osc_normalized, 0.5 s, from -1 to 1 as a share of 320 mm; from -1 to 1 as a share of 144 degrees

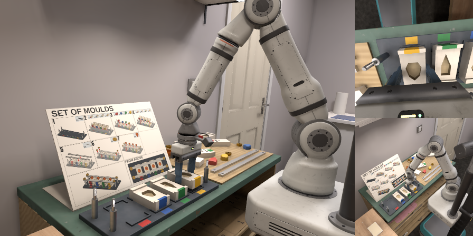R 398 176 924, 0 0 -100, -2 100 0, 58. Base. Camera -123 848 1286, 64 -75 -18, -75 -66 6

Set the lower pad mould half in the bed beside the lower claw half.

[0.000, -0.001, -0.020, 0.000, 0.000, 0.000, 0.06, 0.000, 0.000, 0.000]
